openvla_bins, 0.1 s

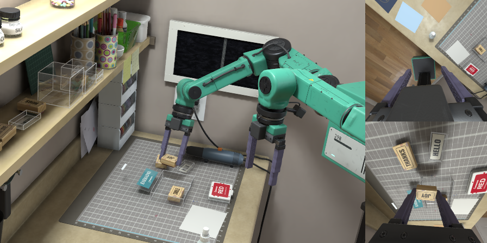R -38 119 1937, -25 96 10, 90 27 -35, 49. L 189 121 1472, -10 91 41, -53 -40 75, 80. Camera 981, 10 -91 -41

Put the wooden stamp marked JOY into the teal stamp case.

131 132 123 128 118 124 121 128 128 128 128 128 128 255
